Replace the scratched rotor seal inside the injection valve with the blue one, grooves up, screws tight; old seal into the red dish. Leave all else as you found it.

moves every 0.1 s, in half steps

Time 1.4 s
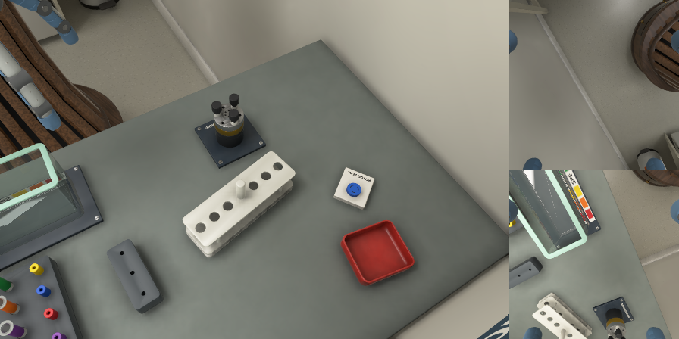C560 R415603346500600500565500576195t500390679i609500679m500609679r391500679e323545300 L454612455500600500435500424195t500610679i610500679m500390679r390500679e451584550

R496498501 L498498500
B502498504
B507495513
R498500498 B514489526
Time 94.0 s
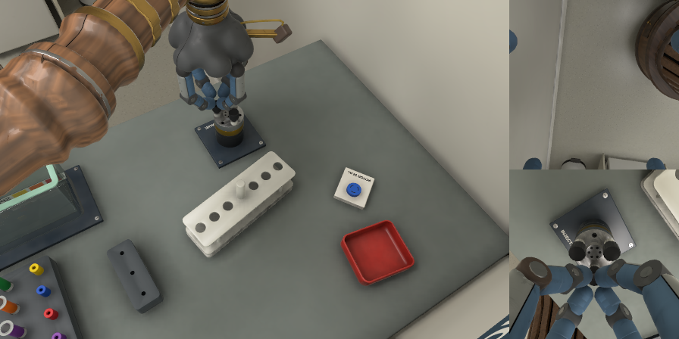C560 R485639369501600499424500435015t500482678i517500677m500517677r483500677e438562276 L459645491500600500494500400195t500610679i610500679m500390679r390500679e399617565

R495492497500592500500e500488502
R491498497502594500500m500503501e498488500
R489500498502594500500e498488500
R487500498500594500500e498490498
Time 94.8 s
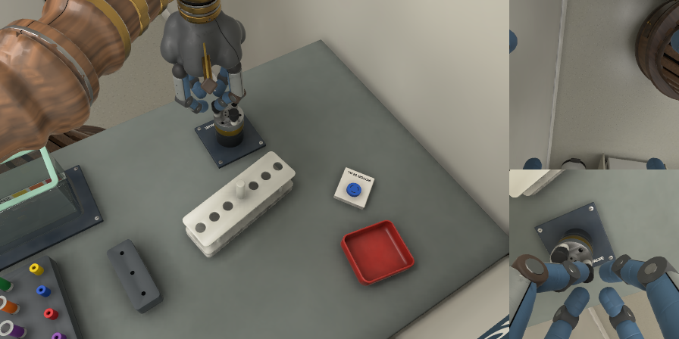C560 R482639369500600499426501567022t500479678i521500679m500521679r479500679e437555276 L459645491500600500494500400195t500610679i610500679m500390679r390500679e399617565

R498498498500592500500e501486504
R498500498500594500500
R498500498500594500500e501486504
R498498498502594500500
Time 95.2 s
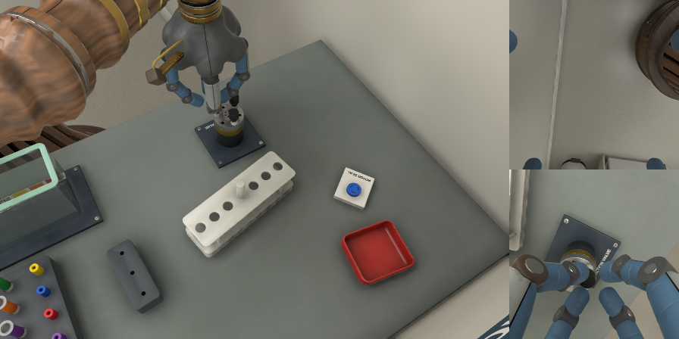C560 R482639369500600499488501599022t500479678i521500679m500521679r479500679e436552277 L459645491500600500494500400195t500610679i610500679m500390679r390500679e399617565

R498498498500594500500e501484506
R498500498500594500500
R498498498500594500500e499482504
R499498496502594500500
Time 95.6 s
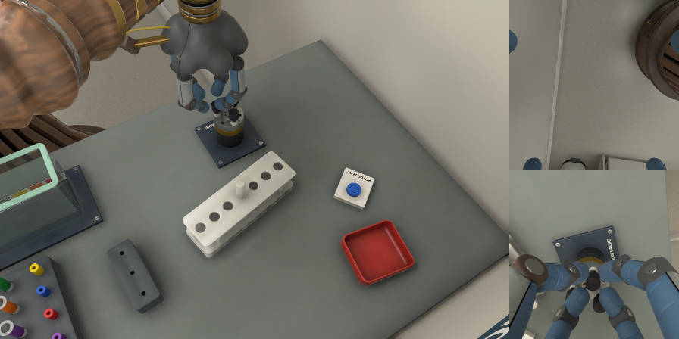C560 R482639369500600499557501582022t500479678i521500679m500521679r479500679e436548278 L459645491500600500494500400195t500610679i610500679m500390679r390500679e399617565

R505498495502596500500e499482506
R509500492500598500500
R514498489500598500500e499480508
R518498489502600500500e499482508
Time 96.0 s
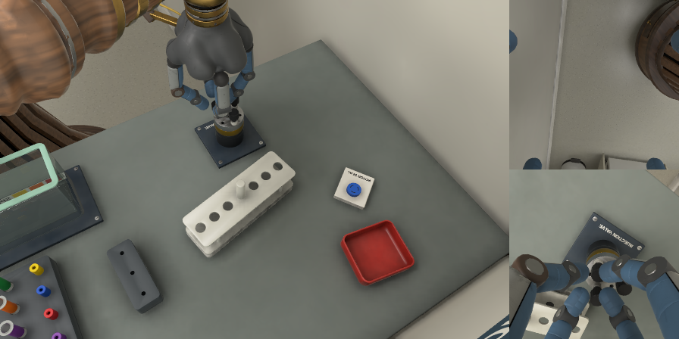C560 R485639367500600500598500522022t500479678i521500679m500521679r479500679e435543279 L459645491500600500494500400195t500610679i610500679m500390679r390500679e399617565

R520498486500602500500e499482508
R520500484500602500500e499482508
R518498489500602500500e502480514
R517498491500602500500e502480514
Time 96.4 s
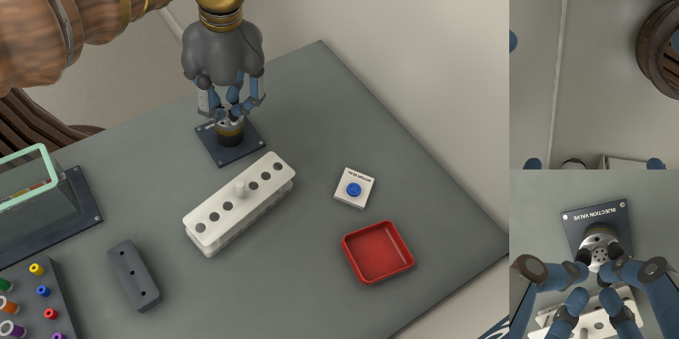C560 R490639365499600500584501446022t500479678i521500679m500521679r479500679e435538281 L459645491500600500494500400195t500610679i610500679m500390679r390500679e399617565

R515498495500600498500e503480516
R511498496500598498500e503478518
R508498499502598498500e503476518
R504500499500598498500e503476518
